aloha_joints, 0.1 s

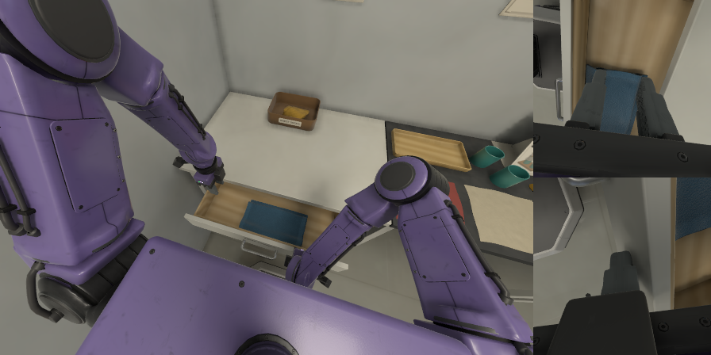R joints 93 -8 33 126 -121 -72 86, 240 -62 731, 32 0 -95, 95 0 32, 0. L joints 151 0 -7 133 17 -22 -102, 362 284 913, 0 0 -100, 100 0 0, 35. Torso joints 774. Base. Head 17 58. Camera 114 20 1475, 51 15 -85, 29 -96 0
[2.640, -0.002, -0.130, 2.327, 0.288, -0.377, -1.775, 0.37, 1.628, -0.137, 0.572, 2.207, -2.108, -1.258, 1.506, 0.00, 0.774, 0.000, 0.000, 0.000, 0.296, 1.013]

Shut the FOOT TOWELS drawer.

[2.642, -0.007, -0.128, 2.321, 0.292, -0.389, -1.768, 0.37, 1.655, -0.133, 0.539, 2.144, -2.152, -1.296, 1.523, 0.00, 0.771, 0.000, 0.000, 0.000, 0.295, 1.013]
